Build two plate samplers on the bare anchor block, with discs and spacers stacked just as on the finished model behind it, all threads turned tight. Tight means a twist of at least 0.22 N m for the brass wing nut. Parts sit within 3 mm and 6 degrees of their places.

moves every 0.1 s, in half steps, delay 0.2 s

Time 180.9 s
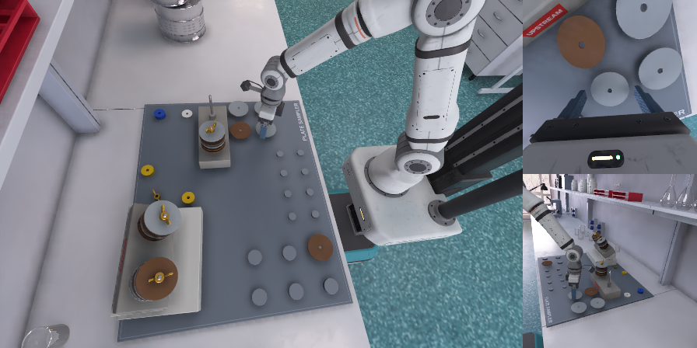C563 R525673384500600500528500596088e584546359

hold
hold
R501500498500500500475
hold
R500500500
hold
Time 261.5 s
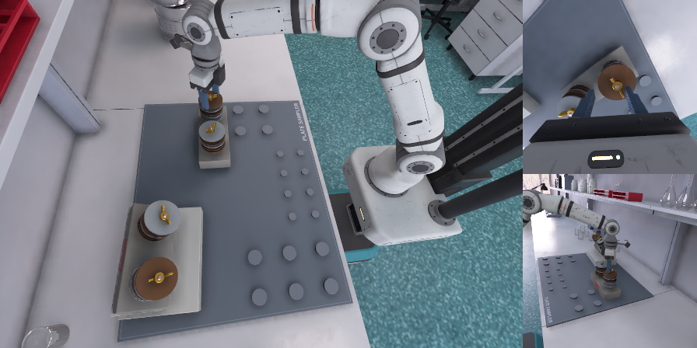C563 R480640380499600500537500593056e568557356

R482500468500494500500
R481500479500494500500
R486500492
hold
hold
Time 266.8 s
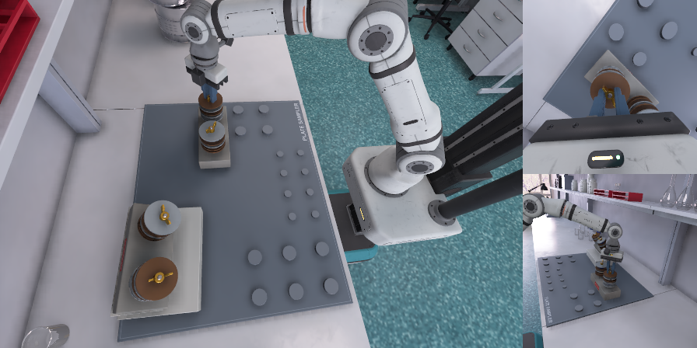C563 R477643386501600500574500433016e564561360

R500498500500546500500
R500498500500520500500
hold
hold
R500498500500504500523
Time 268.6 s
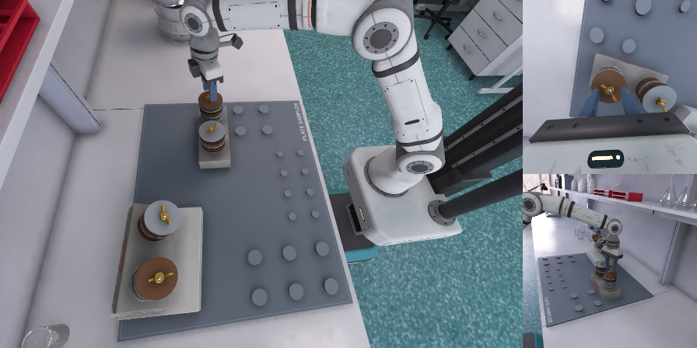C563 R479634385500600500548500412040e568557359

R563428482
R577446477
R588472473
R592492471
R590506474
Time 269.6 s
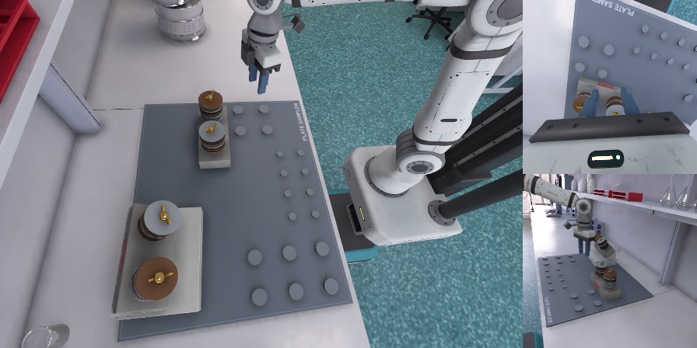C563 R514618375500600500548500412040e602537349

hold
hold
hold
hold
hold
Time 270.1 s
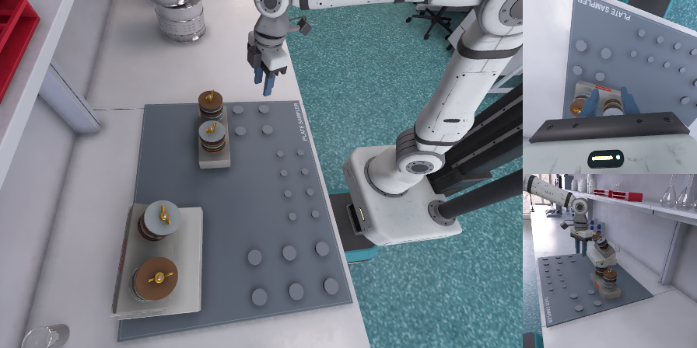C563 R515618374500600500548500412040e603537348

hold
hold
hold
hold
R500500500
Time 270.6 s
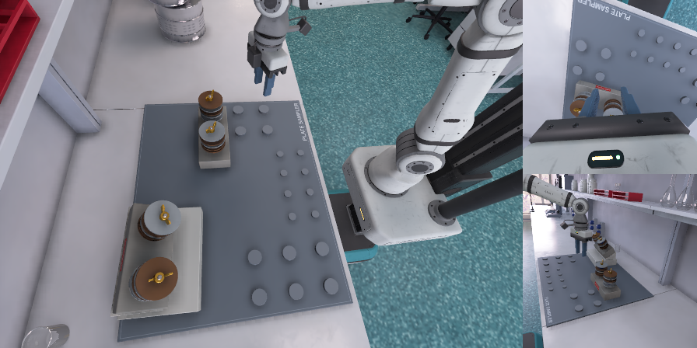C563 R515618374500600500548500412040e603537349

hold
hold
hold
hold
hold
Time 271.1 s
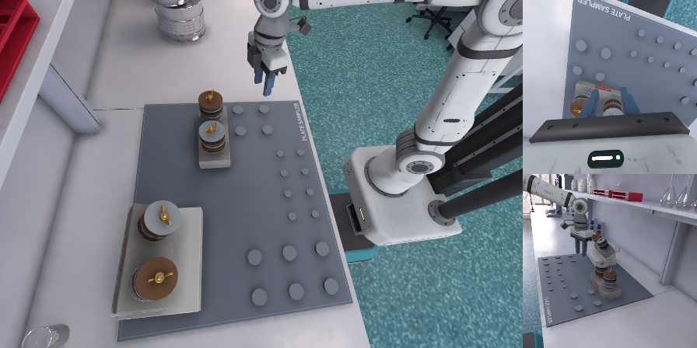C563 R515618374500600500548500412040e602537348

done
